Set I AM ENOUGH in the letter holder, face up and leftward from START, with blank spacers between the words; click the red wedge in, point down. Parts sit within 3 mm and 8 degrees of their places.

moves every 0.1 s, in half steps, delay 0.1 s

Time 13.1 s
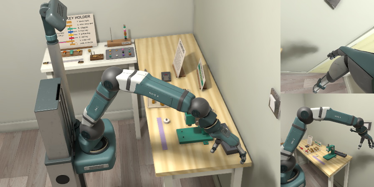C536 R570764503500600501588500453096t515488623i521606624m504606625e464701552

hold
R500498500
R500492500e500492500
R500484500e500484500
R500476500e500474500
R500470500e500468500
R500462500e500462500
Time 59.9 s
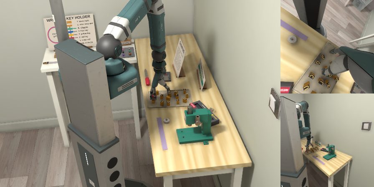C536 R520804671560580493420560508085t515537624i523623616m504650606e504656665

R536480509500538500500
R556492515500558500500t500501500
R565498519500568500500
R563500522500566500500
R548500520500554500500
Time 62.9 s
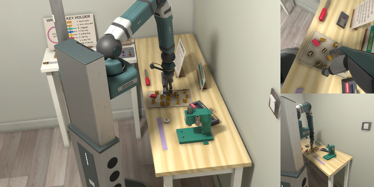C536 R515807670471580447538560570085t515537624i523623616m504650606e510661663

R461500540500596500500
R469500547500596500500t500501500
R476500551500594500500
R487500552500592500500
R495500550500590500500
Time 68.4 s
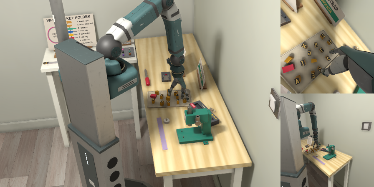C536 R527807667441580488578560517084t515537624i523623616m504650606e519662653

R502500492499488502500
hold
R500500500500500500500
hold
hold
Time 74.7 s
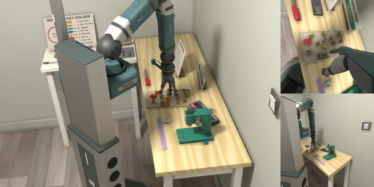C536 R513800656456580459559560554085t515536624i523623616m504650606e514653652

R497500485499480502500
Rt500501500
hold
hold
hold
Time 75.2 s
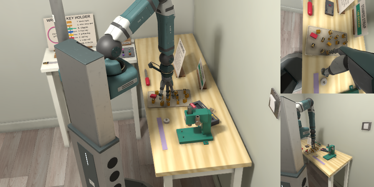C536 R513800653461580454551560561084t515537624i523623616m504650606e515652652

R488506498500502500500
R478512494t500499500
R480520495
R488524498
R496524500
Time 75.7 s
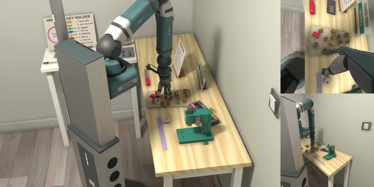C536 R509803652461580454552560561085t515536624i523623616m504650606e515656654

R498522499500502500500
R498516503500510500500t500501500
R493510508500518500500
R487504515501534498500
R482500524501552498500
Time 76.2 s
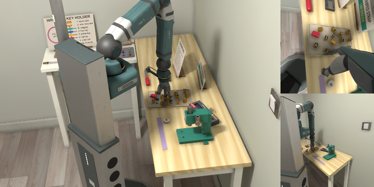C536 R507807654455580460560560553084t515537624i523623616m504650606e515660656

R480500532500568500500
R482500540500578500500t500499500
R488500546500582500500
R495500550500584500500
R502500549500584500500
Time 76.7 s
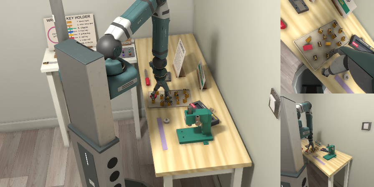C536 R503807666440580498580560503085t515536624i523623616m504650606e511660662

R509500549500582500500
R513500542500574500500t500501500
R514500533500564500500
R512498523501544498500
R508498514500526500500
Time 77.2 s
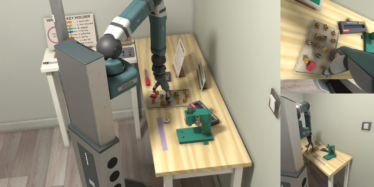C536 R506807677449580532567560457084t515537624i523623616m504650606e507660665

R506500506500514500500
Rt500499500
hold
hold
R494496490500480500500
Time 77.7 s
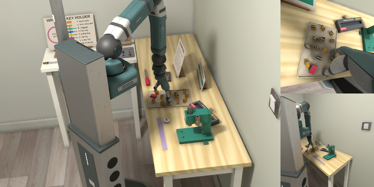C536 R507807678451580535564560453085t515536624i523623616m504650606e507660665

R489492482500464500500
R490484485500472500500t500501500
R494474494
R498468499500494500500
R498470496500488500500
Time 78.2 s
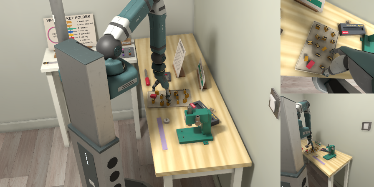C536 R505802675446580526572560466084t515537624i523623616m504650606e506655663

R498482492500474500500
R495494488500460500500t500499500
R495500484500444500500
R497500477500430500500
R503500474500420500500
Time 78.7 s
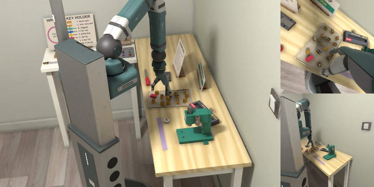C536 R504800671440580502580560497085t515536624i523623616m504650606e506653661

R511500472500414500500
R519500474500414500500t500501500
R524500477500414500500
R531500481500414500500
R538500485500412500500
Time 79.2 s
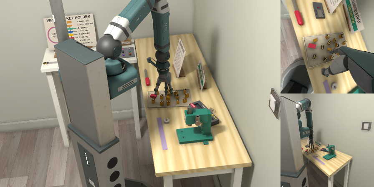C536 R509800663456580459559560554084t515537624i523623616m504650606e510653658

R543500492500414500500t500499500
R545500498500418500500
R540500502500428500500
R533500503500442500500
R523500504500460500500
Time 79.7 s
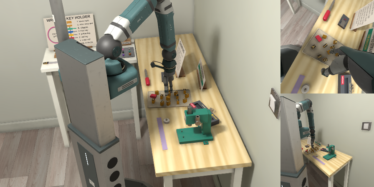C536 R521800661491580441512560579085t515536624i523623616m504650606e512654656

R516500504500476500500t500501500
hold
hold
R500498500500500500500
hold
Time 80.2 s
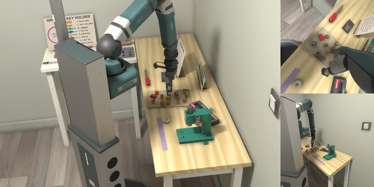C536 R524800662498580440503560580084t515537624i523623616m504650606e512655656

hold
Rt500499500
hold
hold
Rm500498501
hold
Rt500501500
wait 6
R496506491500494500500
R492514482500490500500
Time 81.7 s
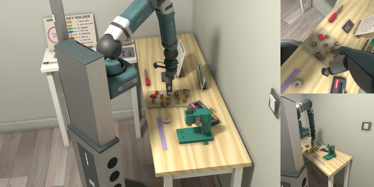C536 R524800662498580440503560580083t515537624i523623616m504648607e512655656

R493520484500492500500
R495524493t500501500
R498524496
R498522499
R496516500500508500500
